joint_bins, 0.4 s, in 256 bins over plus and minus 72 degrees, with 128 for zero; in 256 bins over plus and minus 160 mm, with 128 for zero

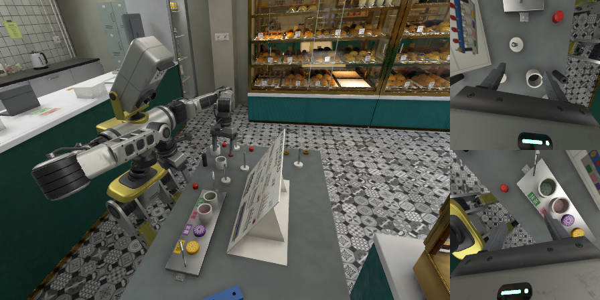R joints 118 35 -96 134 -71 68 19, 273 -40 1018, 4 24 -97, 98 -20 0, 77. L joints 92 73 -78 136 -75 90 -26, 299 219 989, 1 -18 -98, -100 -1 -1, 77. Torso joints 382. Base. Camera 783 -521 1529, -46 72 -52, 86 51 -6

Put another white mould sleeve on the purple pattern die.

120 97 128 111 117 116 130 178 122 176 128 137 140 125 74 179 128 128 128 128
